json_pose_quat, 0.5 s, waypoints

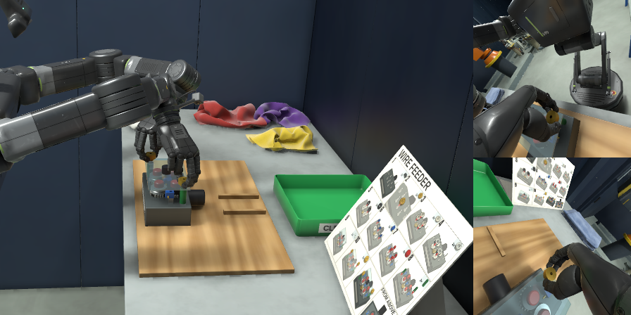R 513 -45 124, 0 0 -100, 44 -90 0, 20, tips 16 29 124, 24 64 125, 6 64 125, -10 43 56, -22 42 51. L 441 119 122, 0 0 -100, 72 70 0, 18, tips 13 -29 124, 24 -60 125, 6 -65 125, -10 -43 56, -22 -42 51. Base. Camera 340 -1445 762, 19 91 -38, 98 -18 8
{"right": {"position": [0.513, -0.045, 0.124], "rotation": [0.001, -0.974, -0.228, 0.001], "gripper": 0.020, "thumb": [0.016, 0.029, 0.124], "index": [0.024, 0.064, 0.125], "middle": [0.006, 0.064, 0.125], "ring": [-0.010, 0.043, 0.056], "little": [-0.022, 0.042, 0.051]}, "left": {"position": [0.441, 0.119, 0.122], "rotation": [0.003, -0.389, -0.921, 0.000], "gripper": 0.018, "thumb": [0.013, -0.029, 0.124], "index": [0.024, -0.060, 0.125], "middle": [0.006, -0.065, 0.125], "ring": [-0.010, -0.043, 0.056], "little": [-0.022, -0.042, 0.051]}, "base": [0.000, 0.000, 0.000]}

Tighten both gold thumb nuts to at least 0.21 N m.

{"right": {"position": [0.514, -0.046, 0.125], "rotation": [0.000, -0.973, -0.231, 0.001], "gripper": 0.023, "thumb": [0.016, 0.028, 0.124], "index": [0.024, 0.065, 0.125], "middle": [0.006, 0.065, 0.125], "ring": [-0.010, 0.042, 0.056], "little": [-0.021, 0.041, 0.051]}, "left": {"position": [0.444, 0.116, 0.123], "rotation": [0.000, -0.388, -0.922, -0.002], "gripper": 0.021, "thumb": [0.013, -0.027, 0.124], "index": [0.024, -0.062, 0.126], "middle": [0.006, -0.066, 0.125], "little": [-0.021, -0.041, 0.052]}}
